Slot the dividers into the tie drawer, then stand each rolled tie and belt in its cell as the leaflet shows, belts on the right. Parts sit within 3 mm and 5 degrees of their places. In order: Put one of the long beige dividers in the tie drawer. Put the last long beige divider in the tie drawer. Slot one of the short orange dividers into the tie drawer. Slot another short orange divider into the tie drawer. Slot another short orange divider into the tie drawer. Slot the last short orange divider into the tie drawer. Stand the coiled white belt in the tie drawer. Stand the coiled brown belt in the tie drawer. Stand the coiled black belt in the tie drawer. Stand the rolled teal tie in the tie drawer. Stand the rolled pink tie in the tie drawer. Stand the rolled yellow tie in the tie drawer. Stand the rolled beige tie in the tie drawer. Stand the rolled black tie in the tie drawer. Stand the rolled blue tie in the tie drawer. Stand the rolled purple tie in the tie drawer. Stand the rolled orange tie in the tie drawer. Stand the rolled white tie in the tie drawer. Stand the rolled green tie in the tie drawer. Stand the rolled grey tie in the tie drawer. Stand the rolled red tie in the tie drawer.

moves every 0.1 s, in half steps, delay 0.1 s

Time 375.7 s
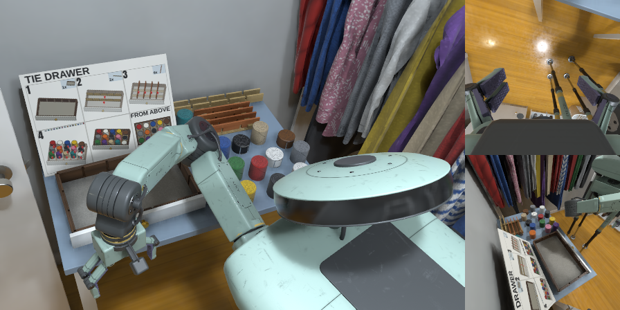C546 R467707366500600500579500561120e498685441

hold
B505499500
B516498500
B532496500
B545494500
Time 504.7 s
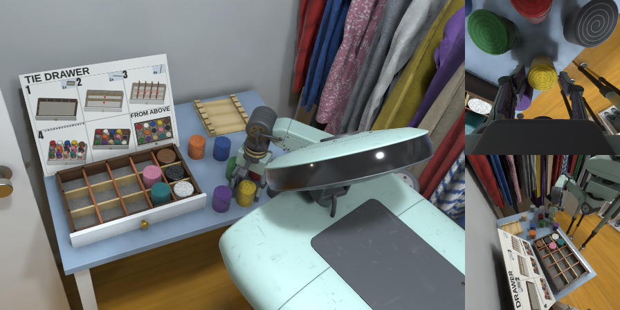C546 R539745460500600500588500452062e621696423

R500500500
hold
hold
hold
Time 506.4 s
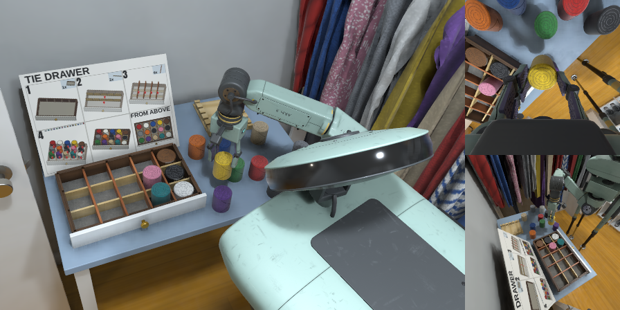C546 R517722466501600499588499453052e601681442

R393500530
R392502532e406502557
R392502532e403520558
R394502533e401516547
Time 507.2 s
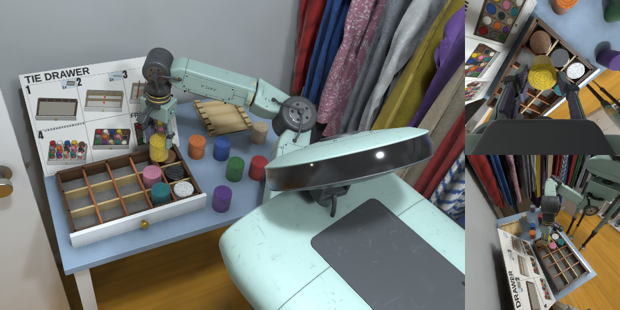C546 R471722479501600499588499453052e557680463

R467520512
R489514506
hold
hold
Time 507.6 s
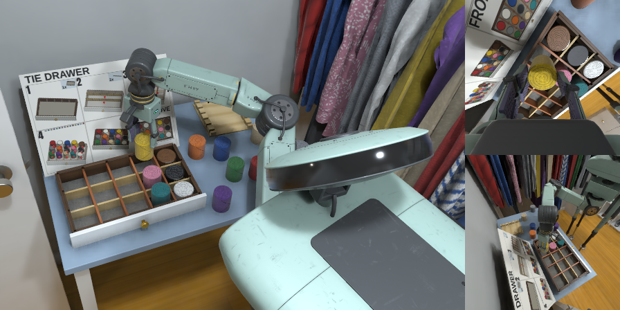C546 R462726482500600500588500452052e549682465

hold
R500510500
R500524500
R501542503
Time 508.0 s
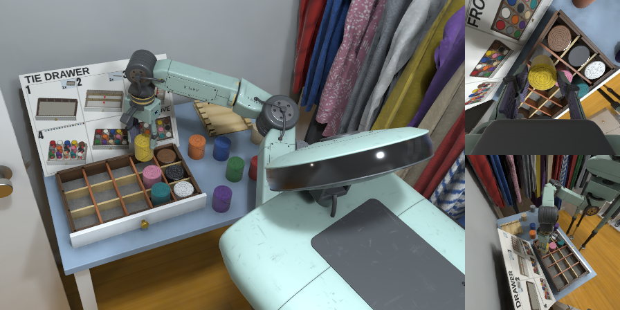C546 R462727482500600500588500452052e549682465

R501556503
R500560500
R500552500
R500536500
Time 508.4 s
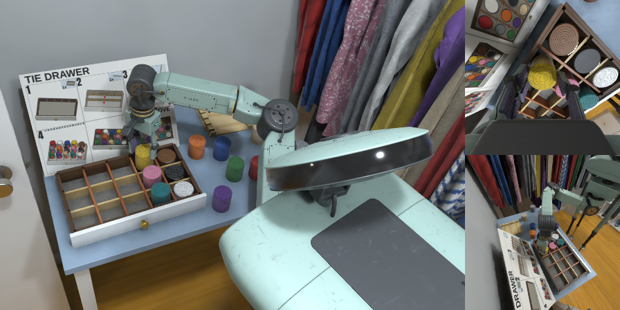C546 R462739482500600500588500452052e551687467

R500522500
R500510500
hold
hold
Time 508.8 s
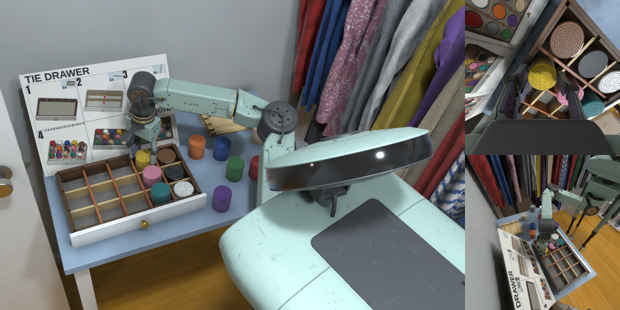C546 R462743482500600500588500452052e551689468

R500502500500500500515
R500502500500500500505
hold
hold
hold
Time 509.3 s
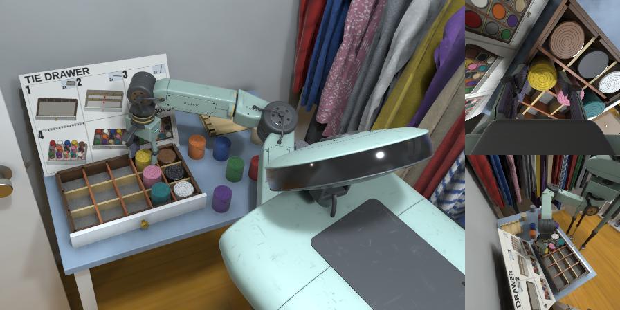C546 R462743482500600500588500452057e551690468

hold
R500486500
R502468501
R506444502
R515430506500500500505
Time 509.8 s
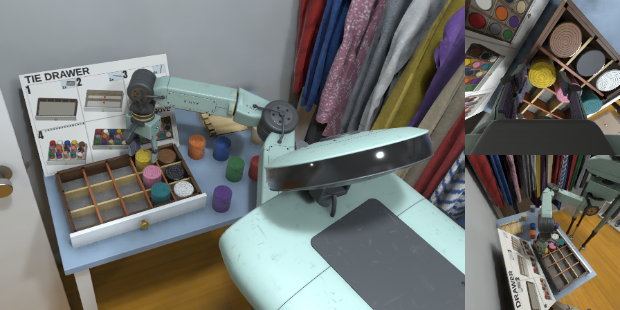C546 R462740482500600500588500452057e551688467

R547446522
R577474538
R595492548500500500500
R595500548
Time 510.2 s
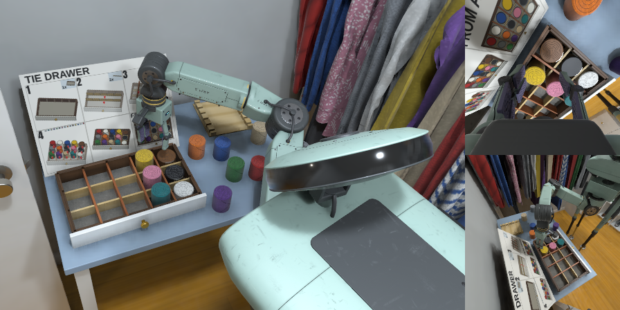C546 R472729487500600500588500452062e558684465

R597502548
R597500548
R597500548
R598500547
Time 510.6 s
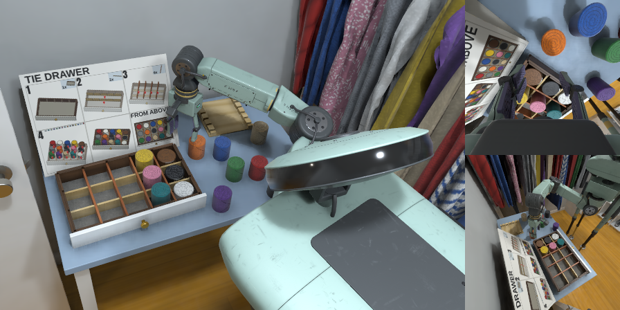C546 R492729497499600500588501453062e574686462

R598500547
R597500548
R595500548
R594500545
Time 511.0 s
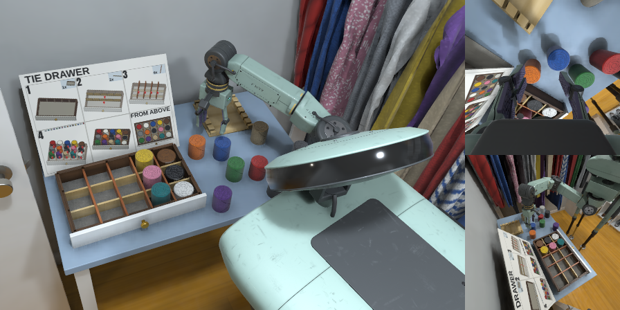C546 R514729508499600500588500452062e586689457

R598500547
R595502548
R593502547
R591502546
